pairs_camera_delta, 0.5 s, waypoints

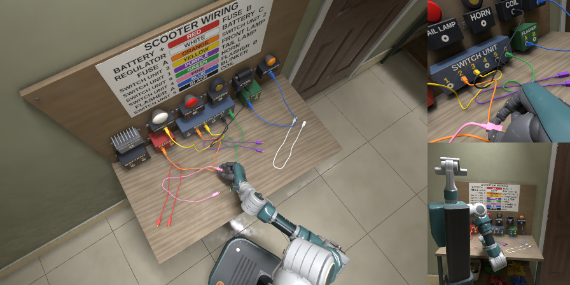R 31 115 1097, -73 -5 68, 35 -88 32, 0, tips 14 36 125, 16 56 126, 6 45 63, -10 42 56, -22 42 51. Base. Camera 1127, 0 -34 -94

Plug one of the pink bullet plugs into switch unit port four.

position x=-40 y=+100 z=-40 rotation rx=-4.6 ry=+14.4 rz=+20.2 grip=+1 thumb thumb_x=+4 thumb_y=+29 thumb_z=-12 index index_x=+6 index_y=-28 index_z=-14 middle middle_x=+0 middle_y=+0 middle_z=-1 ring ring_x=+0 ring_y=+1 ring_z=-1 little little_x=+0 little_y=+0 little_z=+0 | base forward=+0 left=+0 turn_left=+0.0
